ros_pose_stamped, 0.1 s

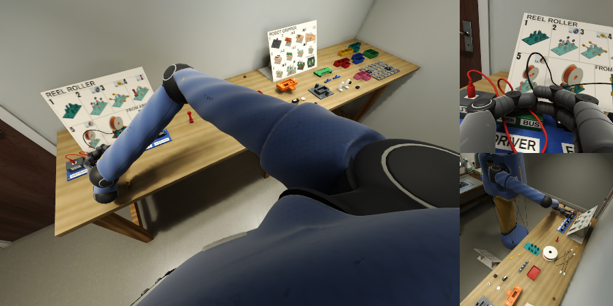R 837 252 906, 100 2 -8, 3 -100 9, 0, tips 0 -13 159, 15 4 159, -15 12 161. Base. Camera 119 -38 1559, 50 -29 -82, -50 -87 0
pose: {position: {x: 0.8370, y: 0.2523, z: 0.9063}, orientation: {x: 0.734, y: 0.043, z: 0.677, w: 0.024}}
gripper: {position: 0.0000}
thumb: {thumb_x: 0.0000, thumb_y: -0.0126, thumb_z: 0.1587}
index: {index_x: 0.0152, index_y: 0.0037, index_z: 0.1590}
middle: {middle_x: -0.0152, middle_y: 0.0122, middle_z: 0.1607}
base: {forward: 0.0000, left: 0.0000, turn_left: 0.000}

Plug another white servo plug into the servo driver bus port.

pose: {position: {x: 0.8373, y: 0.2515, z: 0.9045}, orientation: {x: 0.734, y: 0.043, z: 0.677, w: 0.024}}
gripper: {position: 0.0084}
thumb: {thumb_x: 0.0000, thumb_y: -0.0181, thumb_z: 0.1582}
index: {index_x: 0.0152, index_y: 0.0158, index_z: 0.1600}
middle: {middle_x: -0.0152, middle_y: 0.0167, middle_z: 0.1597}
base: {forward: 0.0000, left: -0.0001, turn_left: 0.000}
